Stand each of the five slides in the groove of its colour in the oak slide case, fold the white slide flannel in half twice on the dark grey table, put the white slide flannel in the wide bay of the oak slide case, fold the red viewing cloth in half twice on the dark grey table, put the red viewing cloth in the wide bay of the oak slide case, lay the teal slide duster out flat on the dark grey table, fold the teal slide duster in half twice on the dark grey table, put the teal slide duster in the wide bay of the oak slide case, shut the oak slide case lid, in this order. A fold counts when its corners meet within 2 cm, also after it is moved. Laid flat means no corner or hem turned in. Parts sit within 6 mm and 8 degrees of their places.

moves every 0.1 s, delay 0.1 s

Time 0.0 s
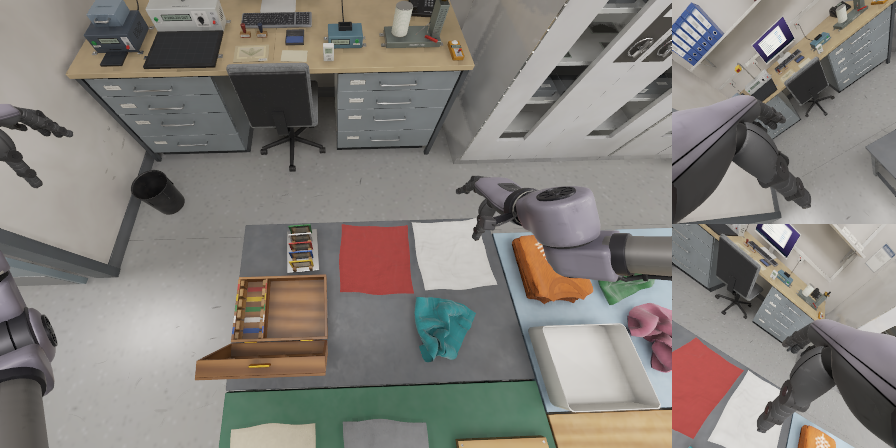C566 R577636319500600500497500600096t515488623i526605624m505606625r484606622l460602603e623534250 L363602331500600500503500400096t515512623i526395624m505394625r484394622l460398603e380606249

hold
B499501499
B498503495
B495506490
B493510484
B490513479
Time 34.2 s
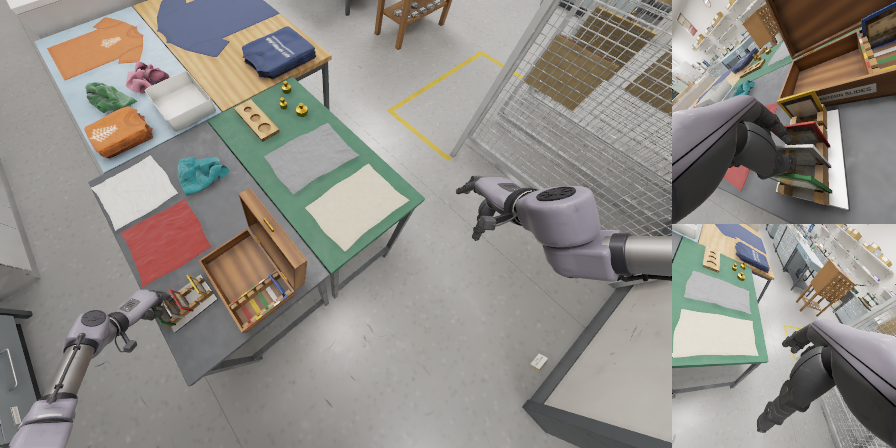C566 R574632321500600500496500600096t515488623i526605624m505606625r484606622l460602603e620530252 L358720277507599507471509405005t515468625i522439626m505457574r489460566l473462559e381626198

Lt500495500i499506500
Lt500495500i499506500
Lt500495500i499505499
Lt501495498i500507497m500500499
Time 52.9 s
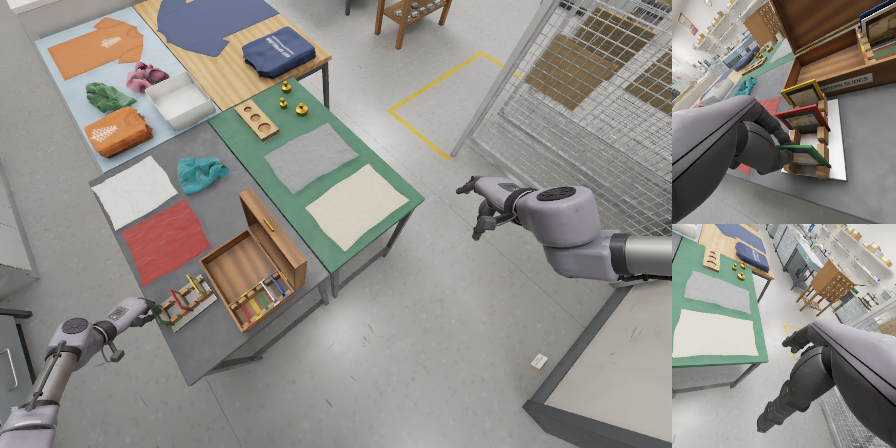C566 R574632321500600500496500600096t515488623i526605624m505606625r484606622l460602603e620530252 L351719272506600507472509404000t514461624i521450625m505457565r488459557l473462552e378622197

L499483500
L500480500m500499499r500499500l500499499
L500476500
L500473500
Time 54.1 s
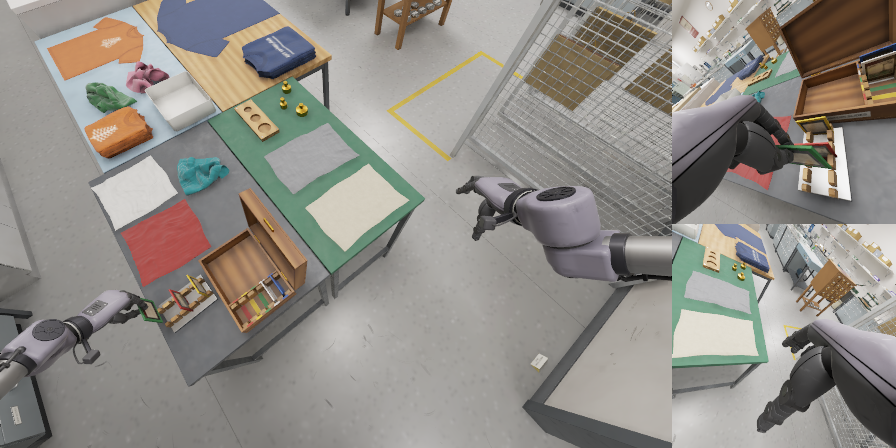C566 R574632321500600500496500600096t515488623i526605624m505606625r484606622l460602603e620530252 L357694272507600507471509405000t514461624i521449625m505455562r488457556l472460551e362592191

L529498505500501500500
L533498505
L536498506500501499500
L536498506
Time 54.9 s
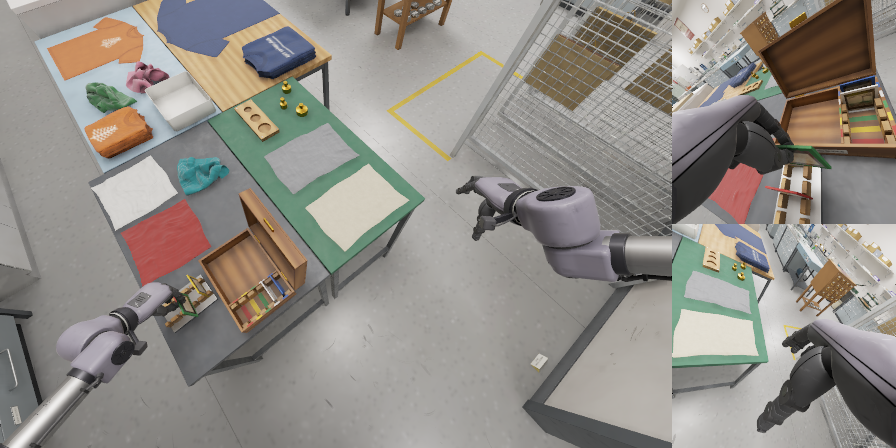C566 R574632321500600500496500600096t515488623i526605624m505606625r484606622l460602603e620530252 L386692277508599506470508405000t514461624i521449625m505455562r488457556l472460551e373609179

L537501506500501500500
L537501507
L537502507
L538503506500501500500t506483494
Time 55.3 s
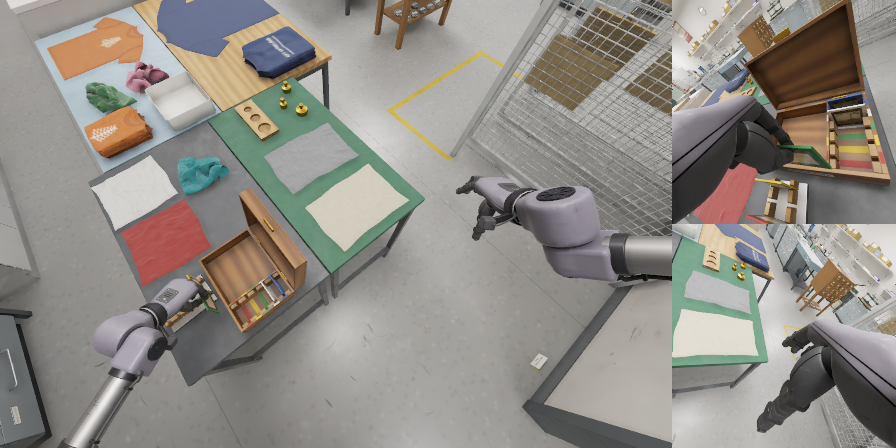C566 R574632321500600500496500600096t515488623i526605624m505606625r484606622l460602603e620530253 L402693280507600507468509406000t514461624i521449625m505455562r488457556l472460551e387625176

L536504505
L533504505
L529505505500501499500
L527505505
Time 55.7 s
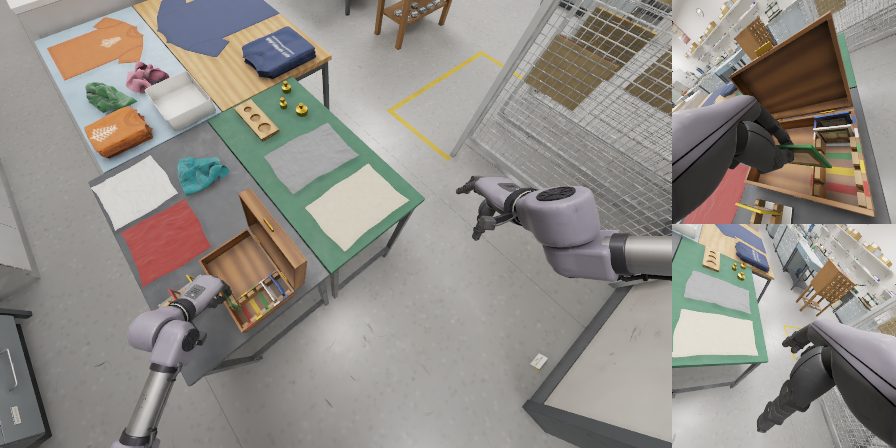C566 R574632321500600500496500600096t515488623i526605624m505606625r484606622l460602603e620530253 L417694283507600507468509406000t514461624i521449625m505455562r488457556l472460551e408639177

L524507504
L521510503
L517514502500501500500
L513515502
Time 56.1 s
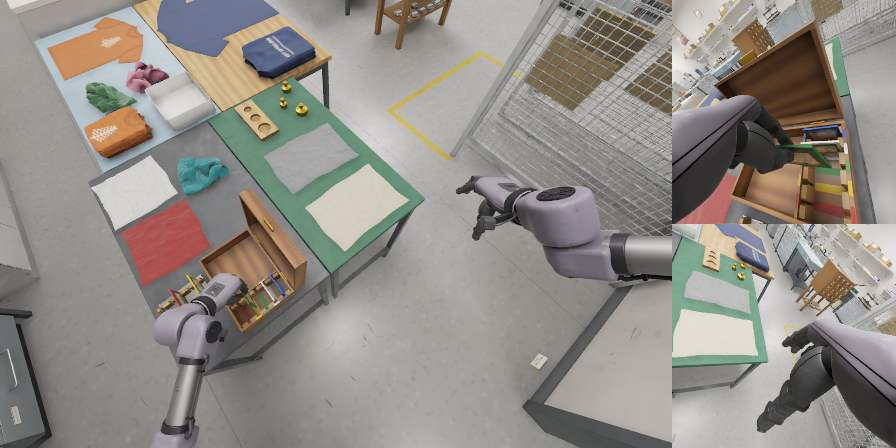C566 R574632321500600500496500600096t515488623i526605624m505606625r484606622l460602603e620530252 L428698284508599507467509406000t514461624i521449625m505455562r488457556l472460551e424646179

L507516501
L502515500
L500512500
L500508500
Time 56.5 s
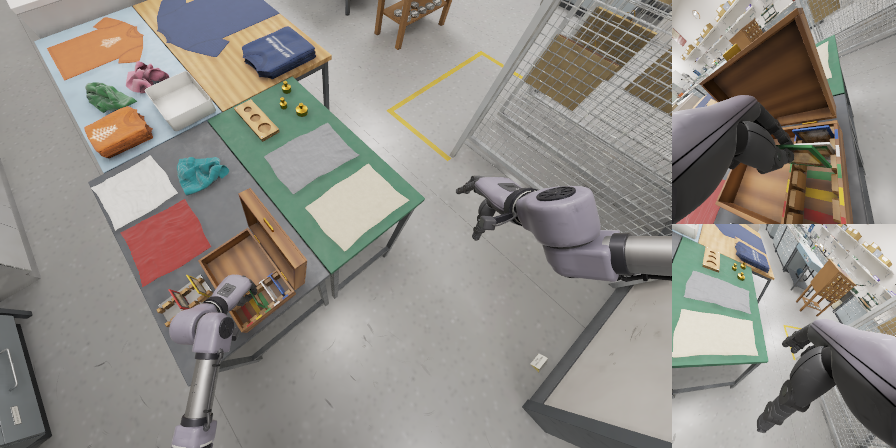C566 R574632321500600500496500600096t515488623i526605624m505606625r484606622l460602603e620530252 L432704285508599507466509406000t514461624i521449625m505455562r488457556l472460551e430648181

L500504500
hold
hold
hold
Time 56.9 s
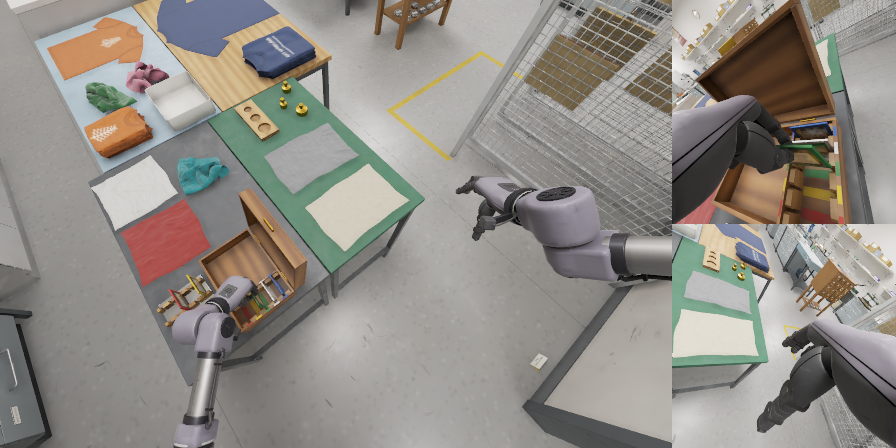C566 R574632321500600500496500600096t515488623i526605624m505606625r484606622l460602603e620530252 L432707285508599507466509406000t514461624i521449625m505455562r488457556l472460551e430648181

L500501500500499501500
L500502499501498501500
L501504498501498501500
L500506498
L500506499501499500500
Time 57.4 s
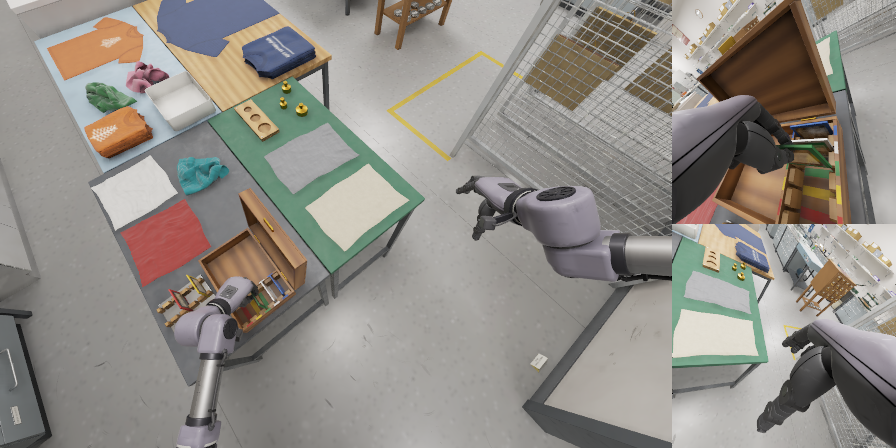C566 R574632321500600500496500600096t515488623i526605624m505606625r484606622l460602603e620530252 L432708285506599508468509406000t514461624i521449625m505455562r488457556l472460551e432648180

L500506500
L500506500500500500500
L500505500
L500505500
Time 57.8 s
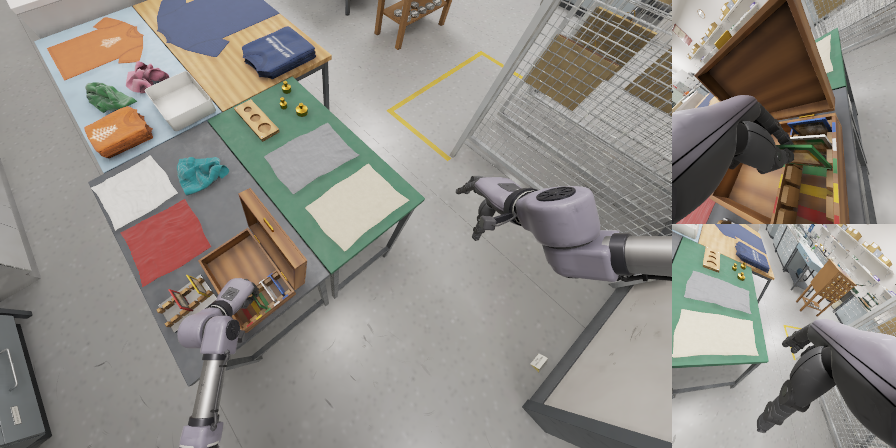C566 R574632321500600500496500600096t515488623i526605624m505606625r484606622l460602603e620530252 L432710284506599508469510406000t514461624i521449625m505455562r488457556l472460551e433648181

L500506500
hold
hold
hold
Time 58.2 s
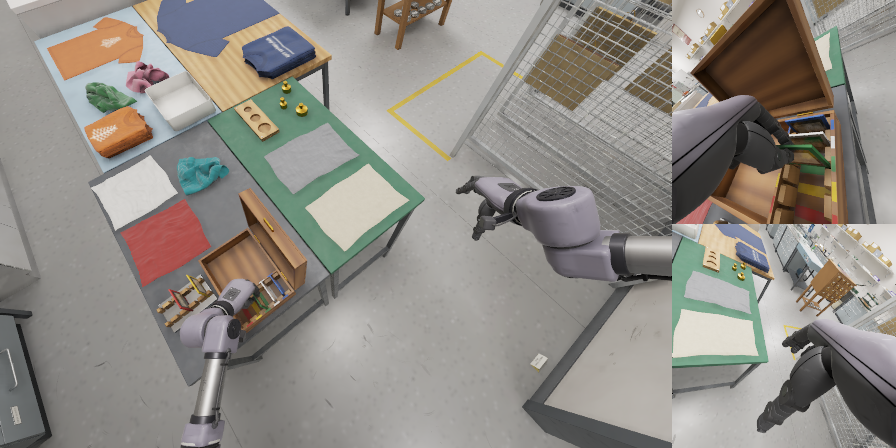C566 R574632321500600500496500600096t515488623i526605624m505606625r484606622l460602603e620530252 L432712284506599508468510406000t514461624i521449625m505455562r488457556l472460551e433648181

L500505500
L500509500t507483493i499517493
L500510499
L500509500
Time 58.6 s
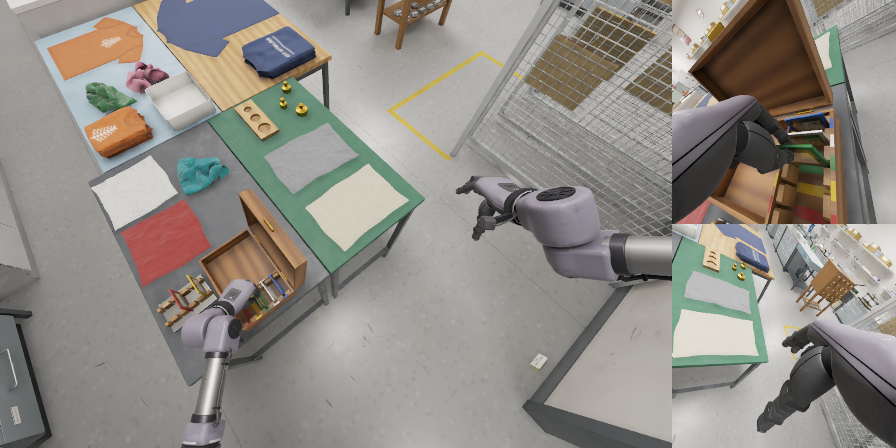C566 R574632321500600500496500600096t515488623i526605624m505606625r484606622l460602603e620530252 L432714284506599508468510406000t515461624i521449626m505455562r488457556l472460551e433648182

L500509500
L500508500
L500507500
L500506500
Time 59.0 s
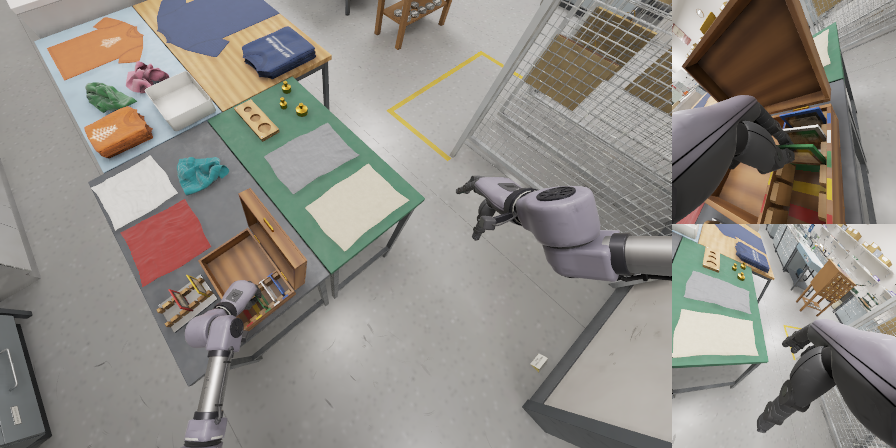C566 R574632321500600500496500600096t515488623i526605624m505606625r484606622l460602603e620530252 L432718284506599508468510406000t515461624i521449626m505455562r488457556l472460551e434649183

L500505500
hold
L500502500
hold
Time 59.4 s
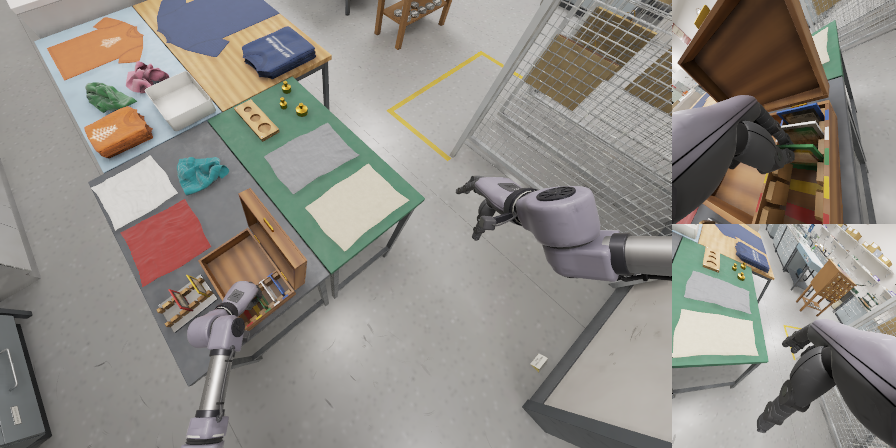C566 R574632321500600500496500600096t515488623i526605624m505606625r484606622l460602603e620530252 L432720284506599508468510406000t515461624i521449626m505455562r488457556l472460551e434649183

L500500500
hold
Lt504487495i499513494
Lt501496499i499505499
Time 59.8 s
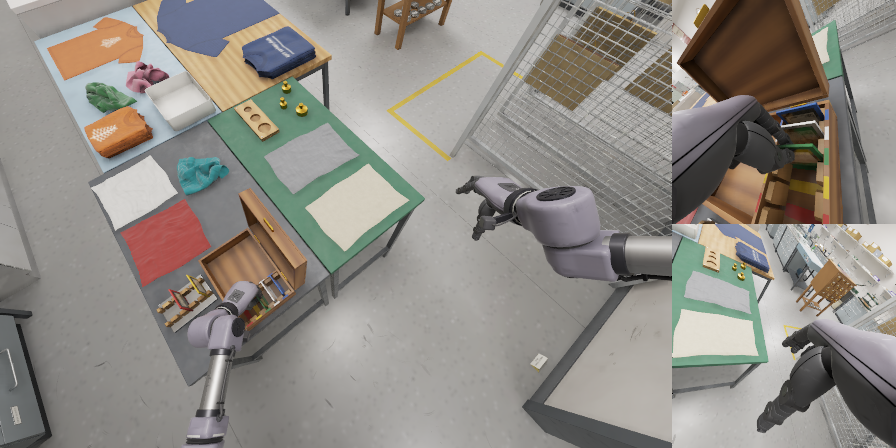C566 R574632321500600500496500600096t515488623i526605624m505606625r484606622l460602603e620530252 L432721284506599508468510406000t515461624i521449626m505455562r488457556l472460551e434649183

Lt501500500i500499500
Lt501500500
Lt501501500i500499500
hold
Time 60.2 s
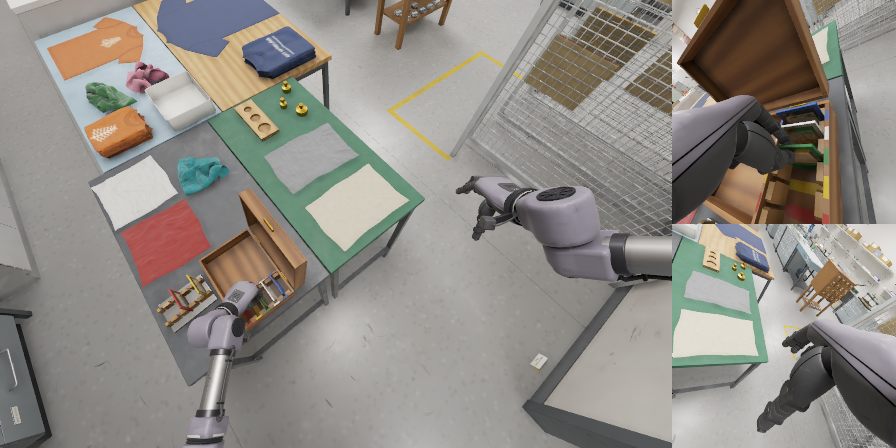C566 R574632321500600500496500600096t515488623i526605624m505606625r484606622l460602603e620530252 L432721284506599508468510406000t515462624i521447626m505455562r488457556l472460551e434649183

Lt500503500i500498500
Lt500507499i501492499m500501503r500501503l500501502
Lt500508500i501491499m500502507r500501505l501502505
Lt500505500i501493500m500502507r500501505l501502506
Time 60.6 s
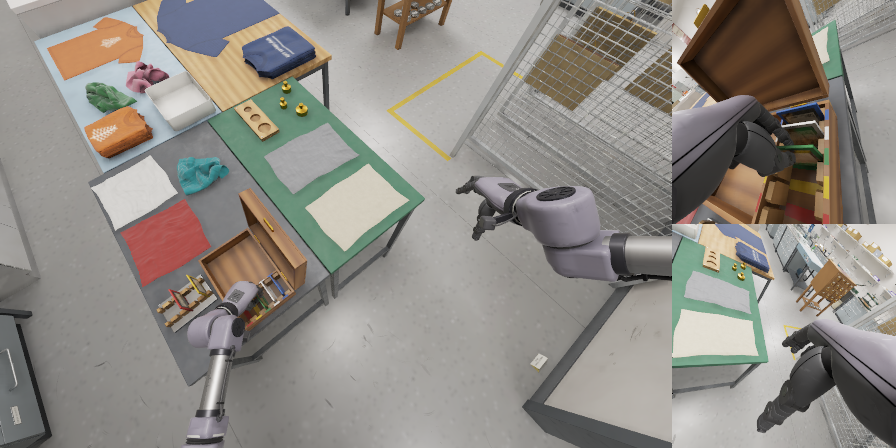C566 R574632321500600500496500600096t515488623i526605624m505606625r484606622l460602603e620530252 L432721284506599508468510406001t515466624i521444626m505455563r488457557l472460551e434649183

Lt500501500i500498500m500501507r500501505l500501505
Lt500498500m500500505r500501504l500500503
Lr500501504l500500502
hold
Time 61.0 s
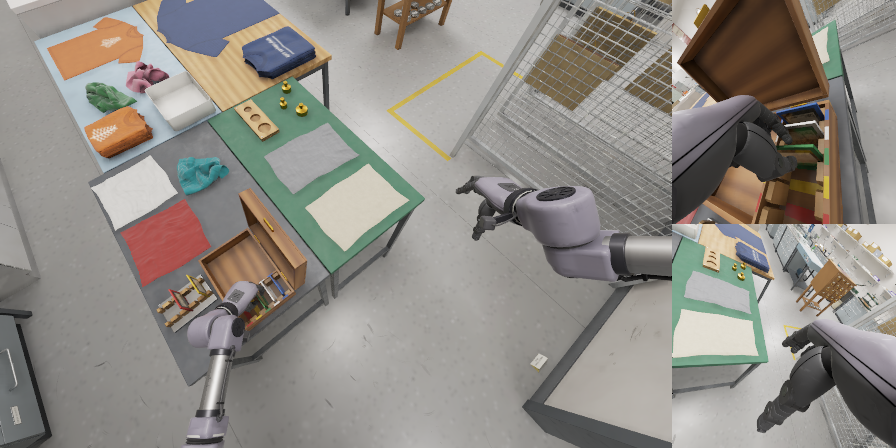C566 R574632321500600500496500600096t515488623i526605624m505606625r484606622l460602603e620530252 L432721284506599508468510406007t515470624i522438625m505457572r489459564l473462558e434649183

hold
L500495500m500500501
L500490500
L499485499
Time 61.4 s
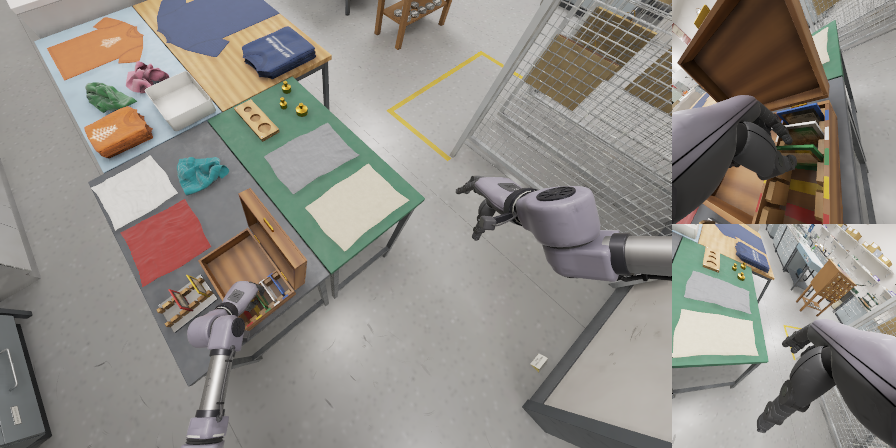C566 R574632321500600500496500600096t515488623i526605624m505606625r484606622l460602603e620530252 L432720285506599508469510406006t515469624i522438625m505457574r489460566l473462559e434649183

L498481500
L493480502
L485481504
L477485505
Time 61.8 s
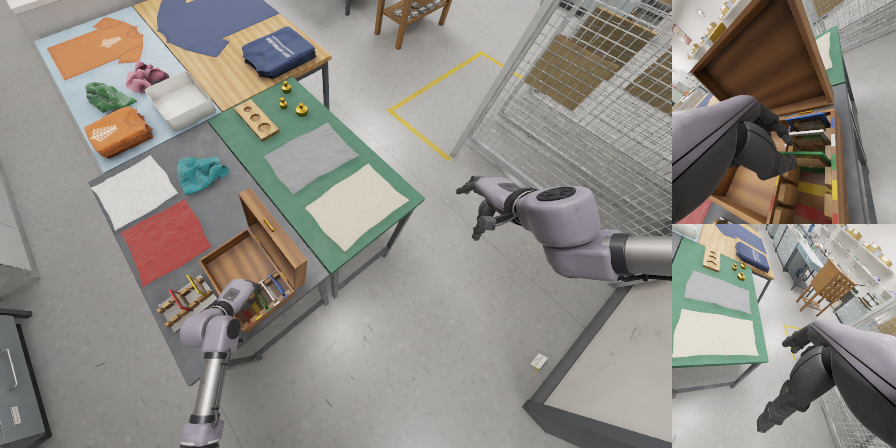C566 R574632321500600500496500600096t515488623i526605624m505606625r484606622l460602603e620530252 L431712285506599508469510406006t515469624i522438625m505457574r489460566l473462559e432648181

L472488506
L467491507500499500500
L463492508
L458494509499499499500
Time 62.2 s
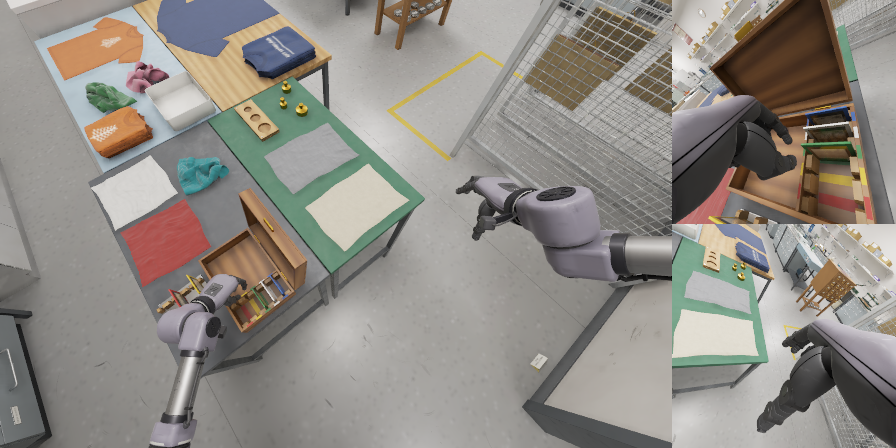C566 R574632321500600500496500600096t515488623i526605624m505606625r484606622l460602603e620530252 L419707287506599508469510405006t515469624i522438625m505457574r489460566l473462559e418645182

L458497509
L456499509
L457502508
L457504509500499500500
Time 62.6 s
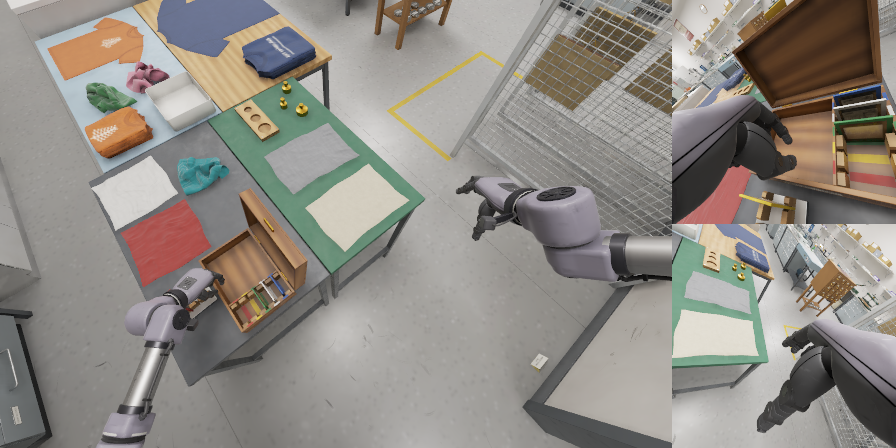C566 R574632321500600500496500600096t515488623i526605624m505606625r484606622l460602603e620530252 L401705290507599507470509405006t515469624i522438625m505457574r489460566l473462559e400638187

L461505508
L465507507
L470509506
L477513505
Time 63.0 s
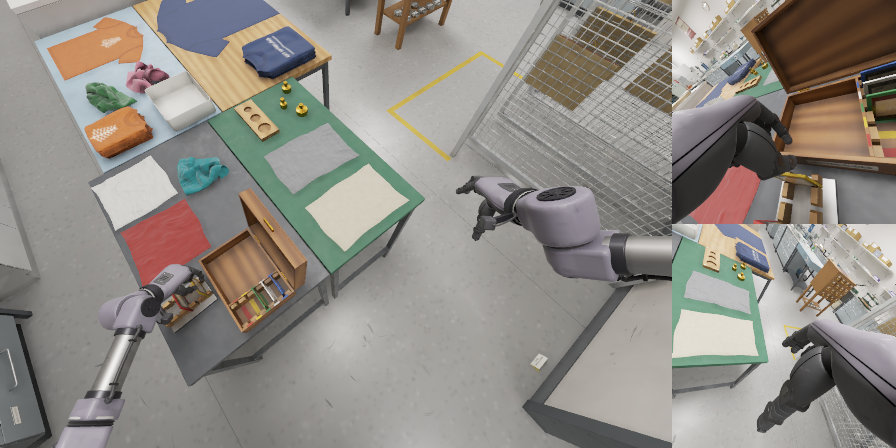C566 R574632321500600500496500600096t515488623i526605624m505606625r484606622l460602603e620530252 L383707294507599507471509405006t515469624i522438625m505457574r489460566l473462559e390633194

L482516504500499501500
L490516502
L497515500
L500513500
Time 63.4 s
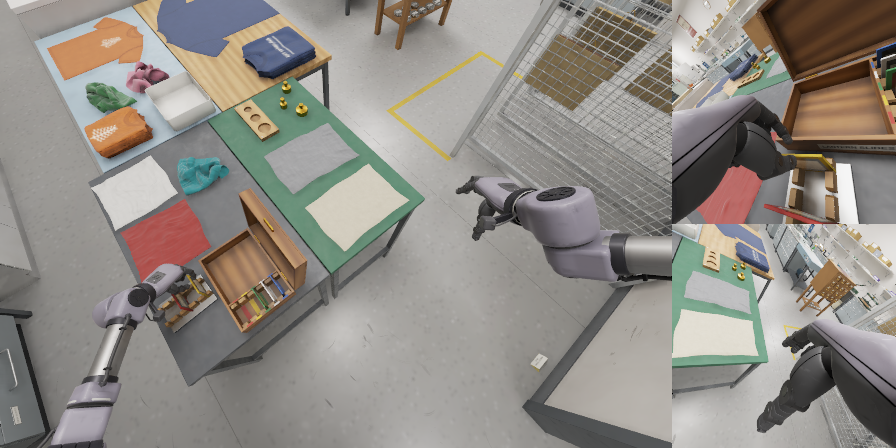C566 R574632321500600500496500600096t515488623i526605624m505606625r484606622l460602603e620530252 L375714296507599507471509405006t515469624i522438625m505457574r489460566l473462559e390634201

L501512500
L500509500
L500507500
L500506500
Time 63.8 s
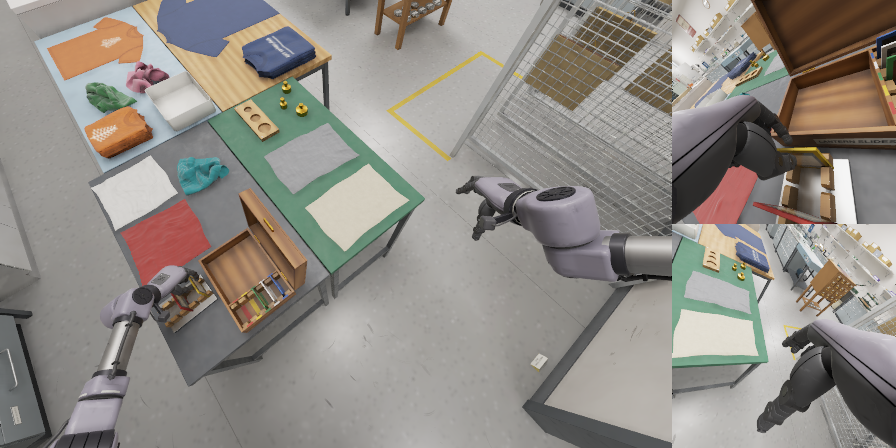C566 R574632321500600500496500600096t515488623i526605624m505606625r484606622l460602603e620530252 L376719296507599507471509405006t515469624i522438625m505457574r489460566l473462559e393636204

L500504500
hold
hold
hold
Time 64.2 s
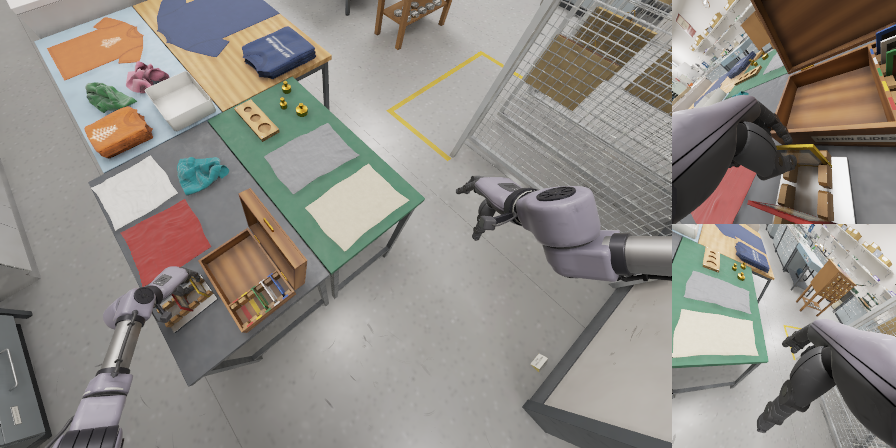C566 R574632321500600500496500600096t515488623i526605624m505606625r484606622l460602603e620530252 L375720295507600507471509405006t515469624i522438625m505457574r489460566l473462559e393636205

Lt500499500i500501500
Lt500496500i500504500
Lt500496500
Lt500496500i500504500
Lt500496500i500504500
Lt500496500i500504500
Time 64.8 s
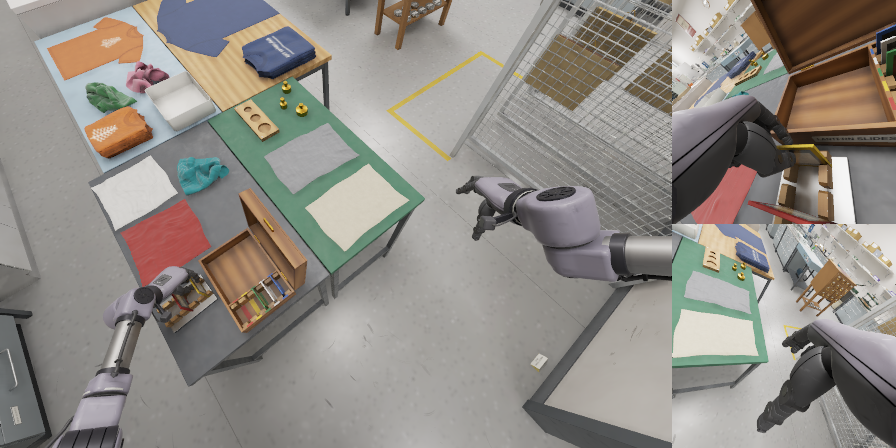C566 R574632321500600500496500600096t515488623i526605624m505606625r484606622l460602603e620530252 L376720295507600507471509405000t515465624i521442625m505457574r489460566l473462559e393636205

Lt500496500i500505500
Lt500496500i500505500
Lt500498499i500503499
Lt501491497i499508496m500500498r500500498l500500499
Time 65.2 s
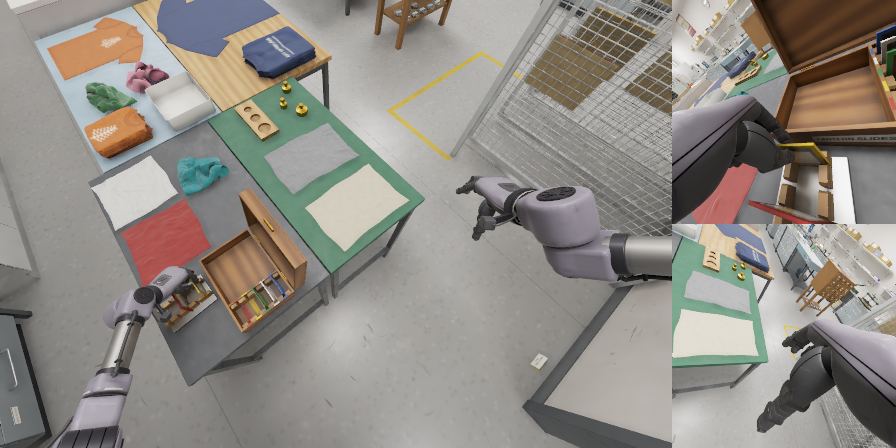C566 R574632321500600500496500600096t515488623i526605624m505606625r484606622l460602603e620530252 L375720295507600507471509405000t515461625i521446626m505457574r489460566l473462559e393636205

Lt502485494i499514493m500500497r500500497l500500497
Lt503484494i499515493m500500497r500500497
Lt503484494i499515493m500500497r500500497l500500498
Lm500500497r500500497l500500498
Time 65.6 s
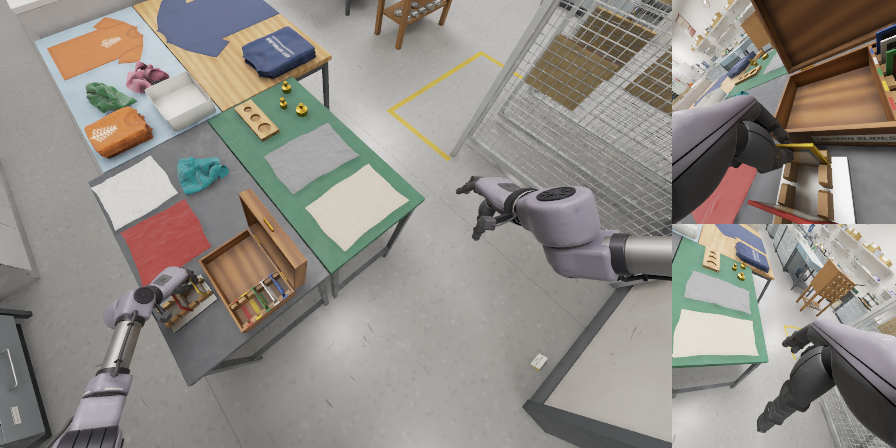C566 R574632321500600500496500600096t515488623i526605624m505606625r484606622l460602603e620530252 L375720295507600507471509405000t514459624i521448625m505457572r489459563l473462557e393636205

Lm500500497r500500497l500500498
Lm500500497r500500497l500500498
hold
Lt504485494m500500497r500499497l500499498
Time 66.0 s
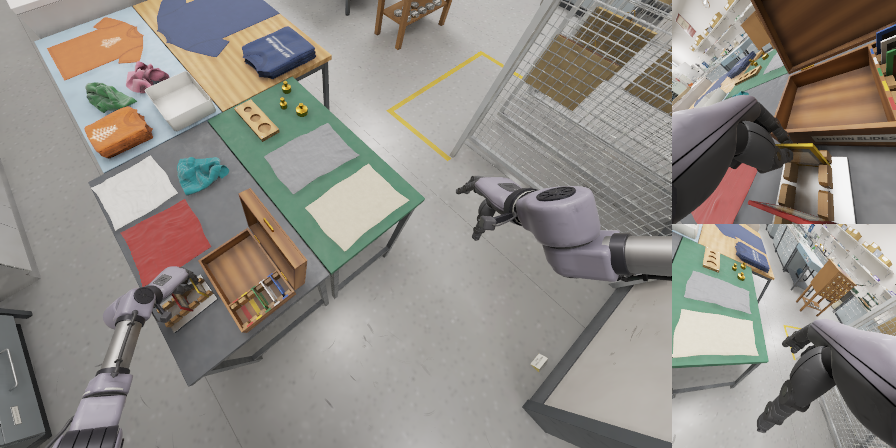C566 R574632321500600500496500600096t515488623i526605624m505606625r484606622l460602603e620530252 L375720295507600507471509405000t514459624i521448625m505457567r489459559l473462554e393636205

L500497500
L500494500m500500497l500499498
L499490500m500499498r500499499l500499499
L500487500
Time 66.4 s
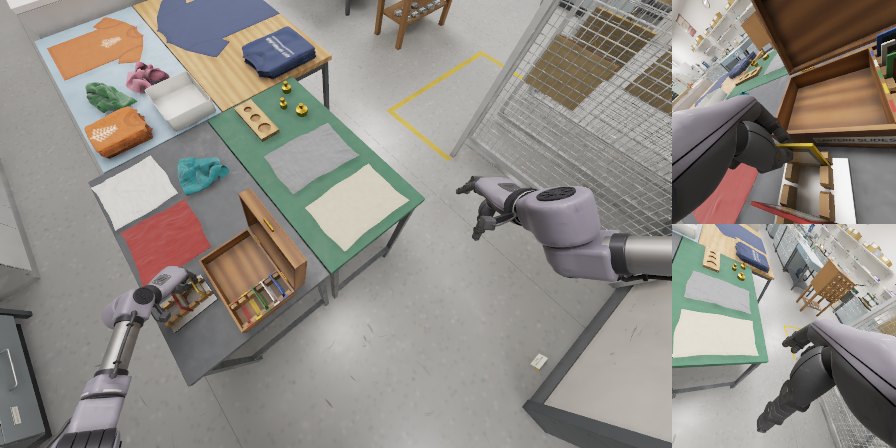C566 R574632321500600500496500600096t515488623i526605624m505606625r484606622l460602603e620530252 L375719295507600507471509405000t514459624i521447625m505457564r488458556l473461552e393636204

L500483500
L500480500
L499476500
L500474500
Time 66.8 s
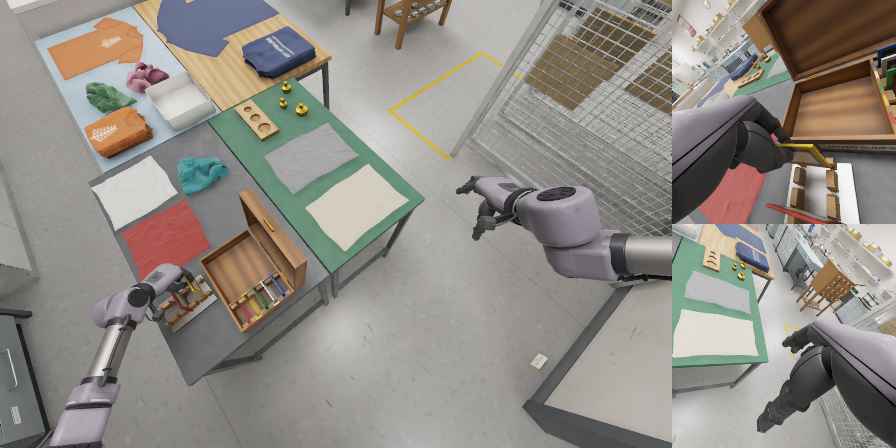C566 R574632321500600500496500600096t515488623i526605624m505606625r484606622l460602603e620530252 L375711296506600507471509405000t514459624i521447625m505456563r488458556l472461552e390633200

L500473500
L501472500
L504475499
L508479497500501499500
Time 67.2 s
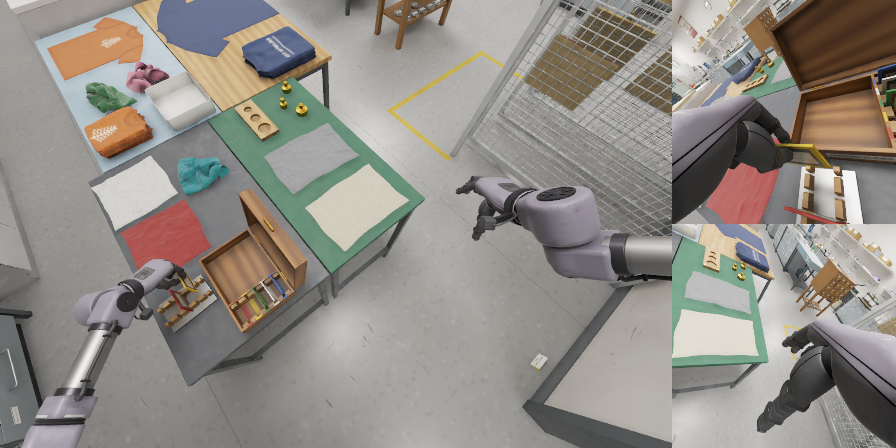C566 R574632321500600500496500600096t515488623i526605624m505606625r484606622l460602603e620530252 L376699295506600507471509405000t514459624i521447625m505456563r488458556l472461552e383627196

L513486495
L518491494
L525495492500501500500
L530497490
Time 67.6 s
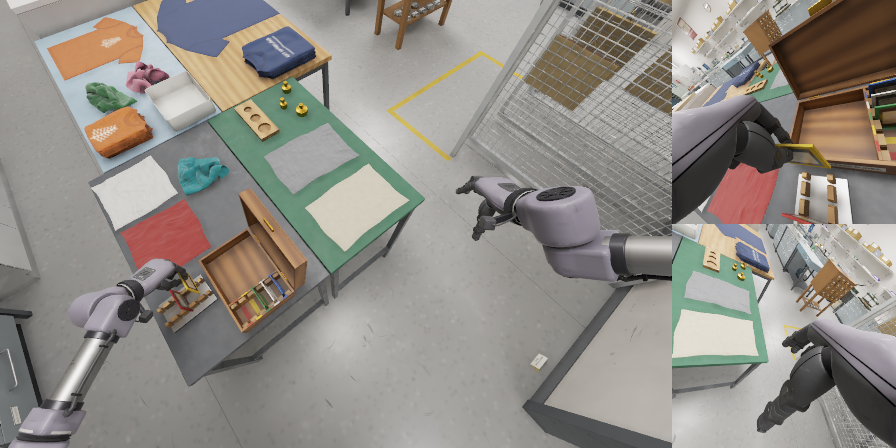C566 R574632321500600500496500600096t515488623i526605624m505606625r484606622l460602603e620530252 L382693293507599507471509405000t514459624i521447625m505456563r488458556l472461552e380623191

L533498489500501500500
L536498488
L537499488500501500500t505485494m500499499r500499500l500499499
L537501488
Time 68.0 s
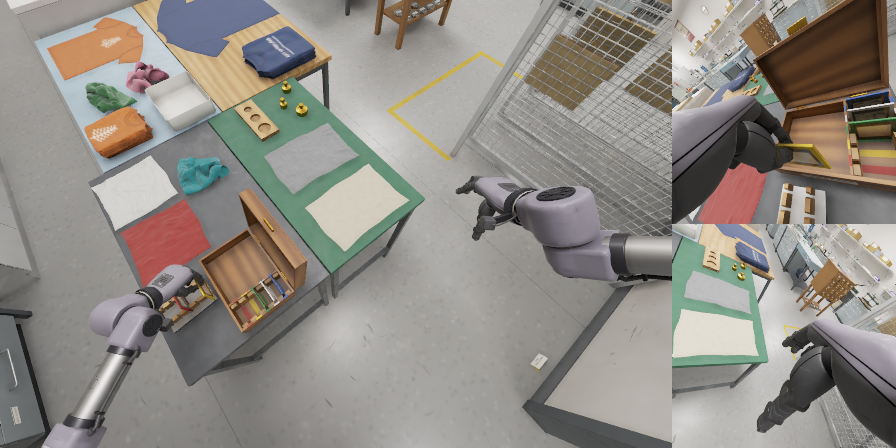C566 R574632321500600500496500600096t515488623i526605624m505606625r484606622l460602603e620530252 L397692289507600507469509405000t514459624i521447625m505456563r488458556l472461551e386627184

L536502488500501499500
L536504488500502499500
L533506489
L531507490
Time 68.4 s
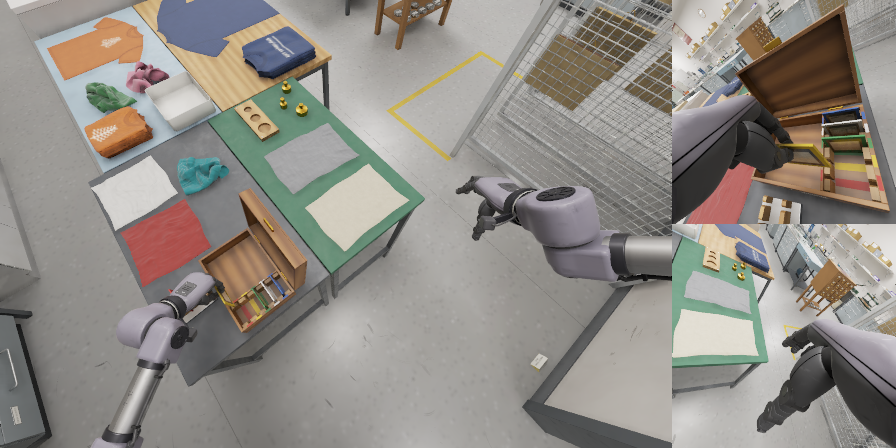C566 R574632321500600500496500600096t515488623i526605624m505606625r484606622l460602603e620530252 L412694283507599507467509406000t514459624i521447625m505455562r488457556l472460551e399635178

L526508492499501500500
L521510493
L515514495500501500500
L511518496
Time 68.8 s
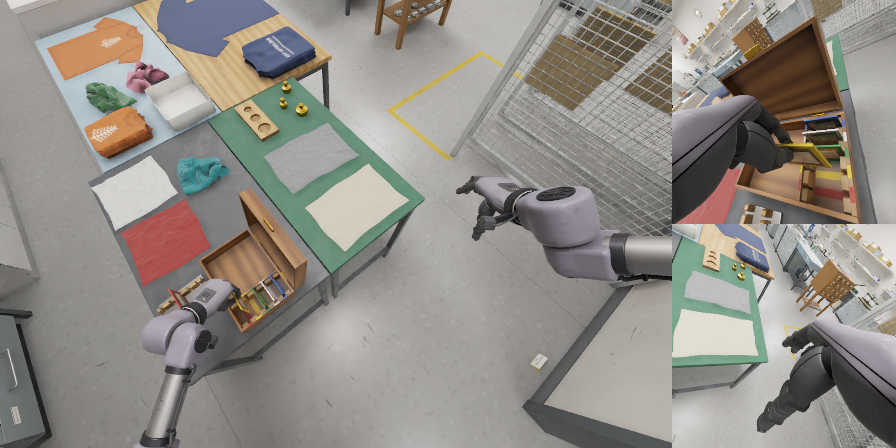C566 R574632321500600500496500600096t515488623i526605624m505606625r484606622l460602603e620530252 L423698280507600506467509406000t514459624i521447625m505455562r488457556l472460551e414641175

L506518499
L502516500
L499512500
L499508500
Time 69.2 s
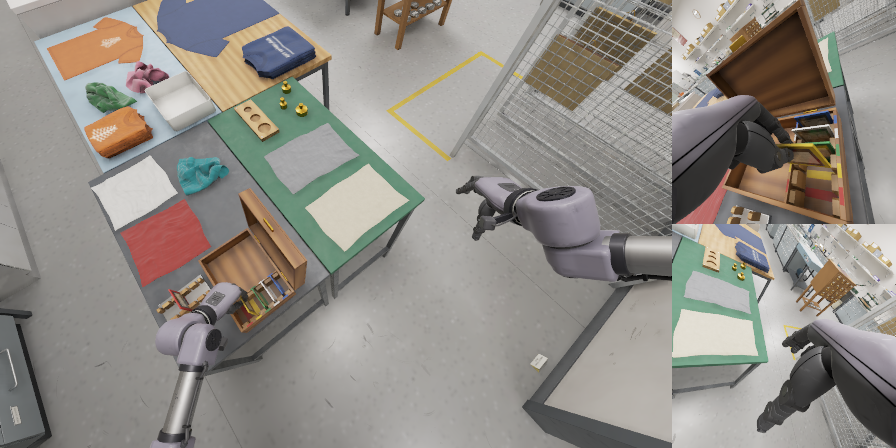C566 R574632321500600500496500600096t515488623i526605624m505606625r484606622l460602603e620530252 L425705280507600507466509406000t514459624i521447625m505455562r488457556l472460551e421644175

L500504500
hold
hold
L499501499500499500500
L499503498
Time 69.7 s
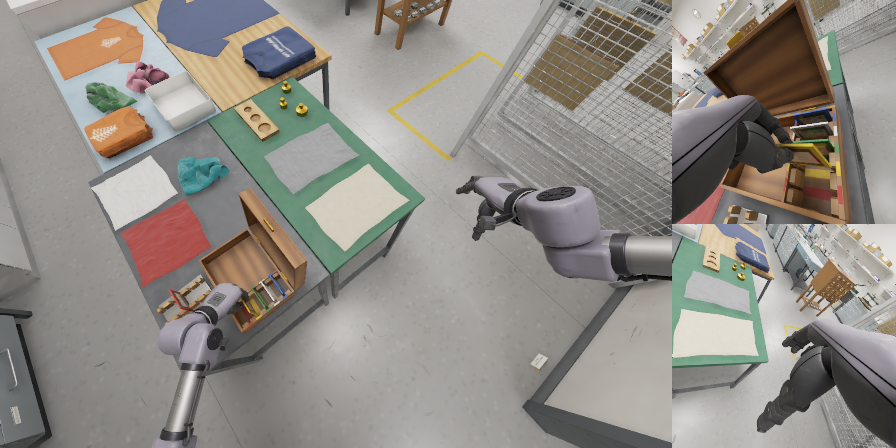C566 R574632321500600500496500600096t515488623i526605624m505606625r484606622l460602603e620530252 L425707280507600507466509406000t514459624i521447625m505455562r488457556l472460551e421644176

L500506498501498500500
L500507499
L500507499
L500506500
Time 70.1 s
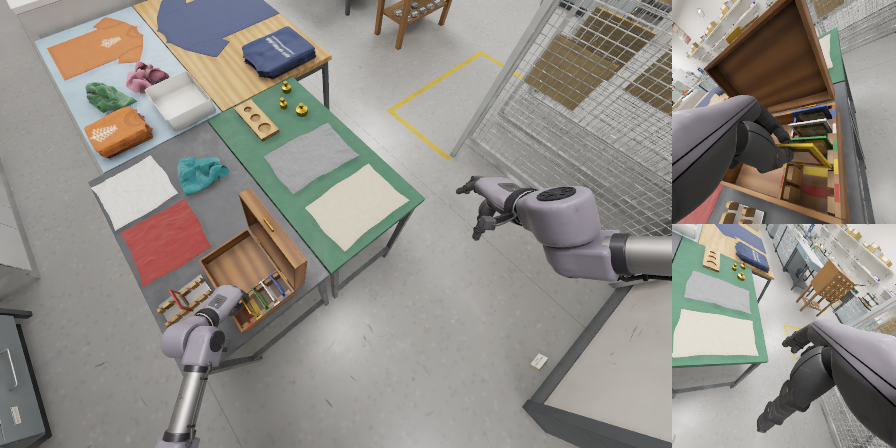C566 R574632321500600500496500600096t515488623i526605624m505606625r484606622l460602603e620530252 L425709279507599508468509406000t514459624i521447625m505455562r488457556l472460551e422644175

L500505501
L500505500
L500506500
L500505500
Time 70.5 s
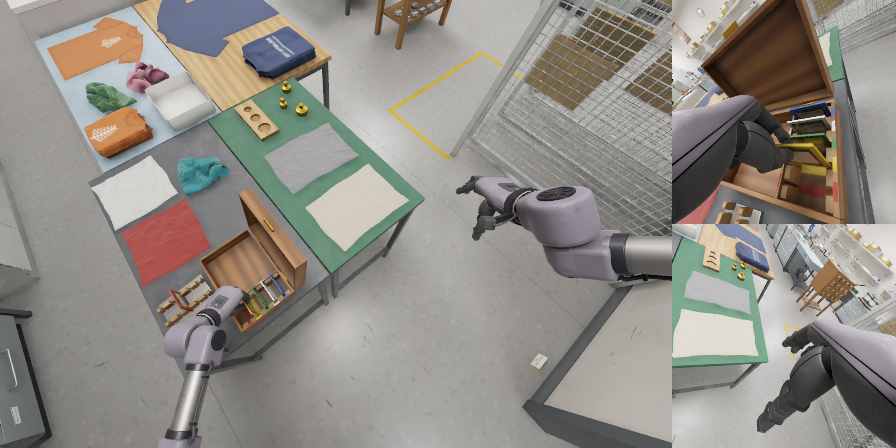C566 R574632321500600500496500600096t515488623i526605624m505606625r484606622l460602603e620530252 L425712279507599508468510406000t514459624i521447625m505455562r488457556l472460551e423645176

L500503500
Lt506485494i499516492
hold
hold
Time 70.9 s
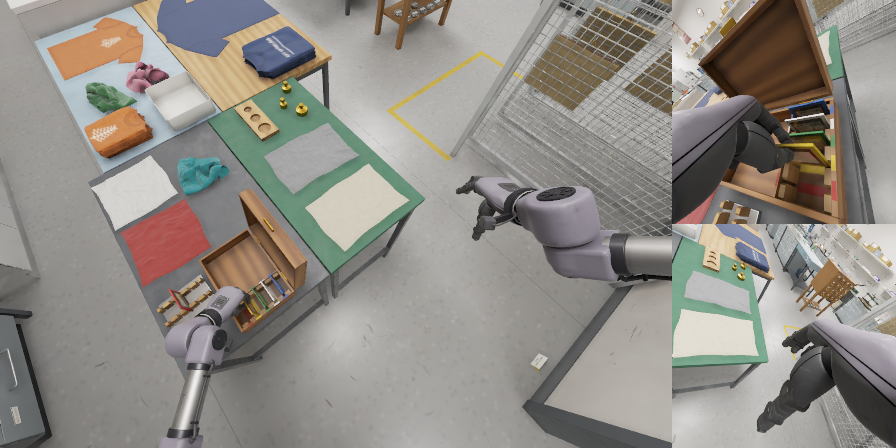C566 R574632321500600500496500600096t515488623i526605624m505606625r484606622l460602603e620530252 L425713279507599508468510406000t515459624i521448625m505455562r488457556l472460551e423645176

L500504501500500499500
L500509501
L500510501
L500509500
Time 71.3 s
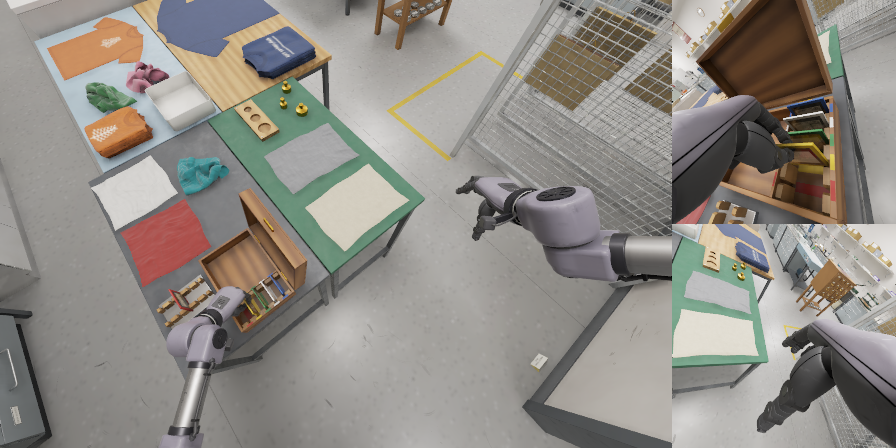C566 R574632321500600500496500600096t515488623i526605624m505606625r484606622l460602603e620530252 L425715279508599508468510406000t515460624i521448625m505455562r488457556l472460551e424645177

L500509500
L500508499
L500507500
L500506500
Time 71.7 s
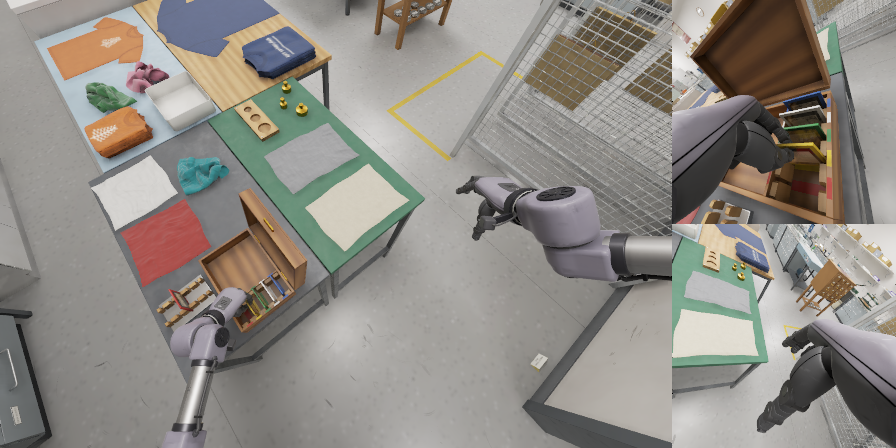C566 R574632321500600500496500600096t515488623i526605624m505606625r484606622l460602603e620530252 L425719279508599508468510406000t515460624i521448625m505455562r488457556l472460551e424646178

L500504500
L500503500
hold
hold
